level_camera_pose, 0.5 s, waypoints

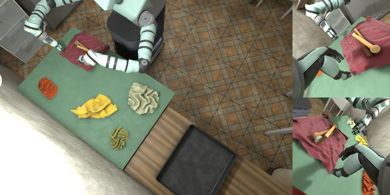R -607 1179 646, 0 100 0, 82 0 -57, 40, tips 12 13 104, 18 65 105, 3 66 105. L -396 1154 524, 0 100 0, 93 0 -36, 44, tips 13 -11 104, 18 -67 105, 3 -68 105. Base. Camera 1245, -1 97 25, 100 1 0
R348795412500600500582500443040t500500500i500500500m500500500 L401789381500600500593500464044t500500500i500500500m500500500 B500500500

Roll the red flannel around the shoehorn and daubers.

R349797409500600500582500443041 L402790378500600500582500443044
